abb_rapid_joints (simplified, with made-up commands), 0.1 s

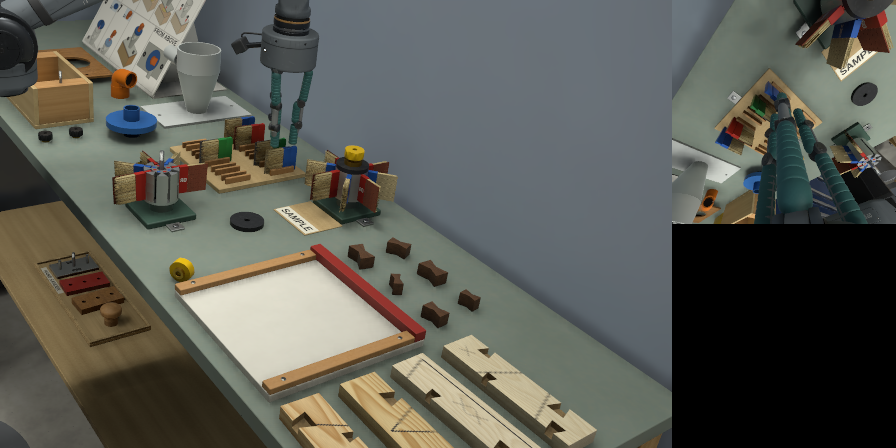R joints -3 17 50 58 -25 85 -37, 677 -107 87, 0 0 -100, -2 -100 0, 30. Torso joints 709. Base. Camera -134 -1292 685, 56 68 -47, 81 -58 12
MoveAbsJ [-3.5,17.5,50.3,58.4,-24.9,84.8,-37.4], v10, fine, tool0;
g_MoveTo 29.8;
Set_torso [709.4];
Set_base [0.0,0.0,0.0];

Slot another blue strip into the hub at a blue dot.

MoveAbsJ [-4.2,18.3,51.7,59.8,-23.5,81.2,-36.7], v80, fine, tool0;
g_MoveTo 30.3;
Set_base [0.0,-0.1,0.0];
